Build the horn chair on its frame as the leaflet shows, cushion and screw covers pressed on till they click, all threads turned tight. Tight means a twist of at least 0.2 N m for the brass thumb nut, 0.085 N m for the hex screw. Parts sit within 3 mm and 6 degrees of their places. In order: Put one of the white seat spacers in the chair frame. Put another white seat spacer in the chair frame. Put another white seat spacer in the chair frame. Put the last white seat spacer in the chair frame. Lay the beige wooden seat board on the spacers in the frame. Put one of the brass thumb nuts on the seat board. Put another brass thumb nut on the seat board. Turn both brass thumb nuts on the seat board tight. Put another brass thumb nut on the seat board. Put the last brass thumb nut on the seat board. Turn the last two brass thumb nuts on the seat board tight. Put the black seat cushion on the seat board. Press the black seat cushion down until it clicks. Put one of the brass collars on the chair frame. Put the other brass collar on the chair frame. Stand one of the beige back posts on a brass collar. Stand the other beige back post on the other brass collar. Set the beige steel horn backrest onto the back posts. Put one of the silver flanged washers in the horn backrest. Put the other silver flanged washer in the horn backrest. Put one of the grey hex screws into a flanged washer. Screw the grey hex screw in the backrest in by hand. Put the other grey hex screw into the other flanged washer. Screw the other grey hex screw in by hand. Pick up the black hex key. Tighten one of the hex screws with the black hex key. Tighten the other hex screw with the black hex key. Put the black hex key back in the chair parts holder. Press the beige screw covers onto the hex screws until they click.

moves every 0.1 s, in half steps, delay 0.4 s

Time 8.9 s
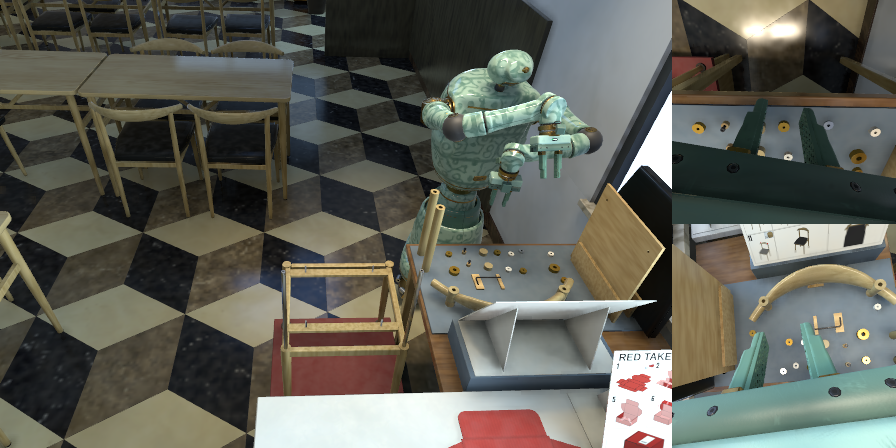C541 R682705558507582443401500488035e614689607 L671769606500600501599500483035e740705621

hold
hold
R473514490500502500500 L504496486500522500500
R445530476500506500500 L510494473500548500500
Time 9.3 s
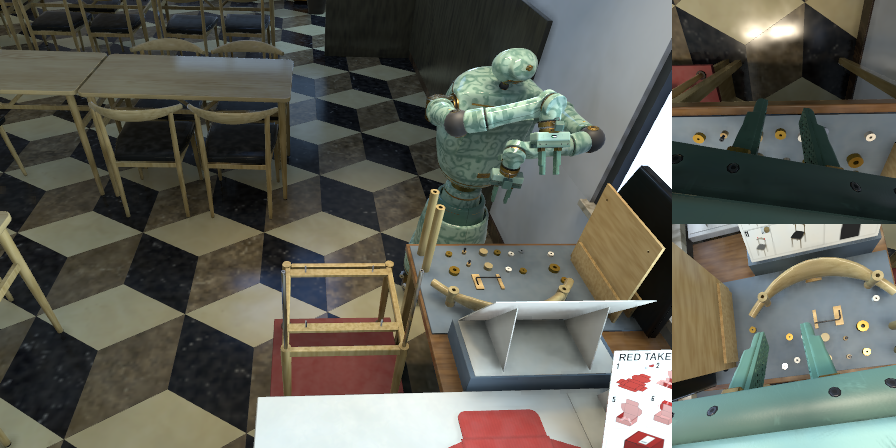C541 R682705561506582443401500490035e616689612 L672769609500600501598500481035e742705622

R419546464500510500500 L514496462500568498500
R405554457498512500500 L514496458500582498500
R403560459498514500500 L514496460502588498500
R403564459500518500500 L516498464501588496500
